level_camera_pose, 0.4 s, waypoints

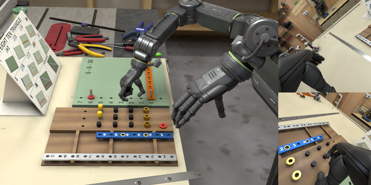R 3 739 1097, 20 97 -15, -88 10 -47, 25, tips 13 14 90, 14 65 92, 5 37 62, -8 34 55, -18 33 50. L 137 435 593, 0 100 0, 98 0 17, 81, tips 13 10 103, 18 -89 104, 3 -90 105, -11 -90 102, -24 -88 86. Base. Camera 829, 2 54 84, 100 -3 0
R501685524520597485412510453025t500500500i500500500m500500500r500500500l500500500 L534609398500600500598500517081t500500500i500500500m500500500r500500500l500500500 B500500500

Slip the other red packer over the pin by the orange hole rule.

R524688511521597488419510442025m500500499 L534609398500600500598500518081
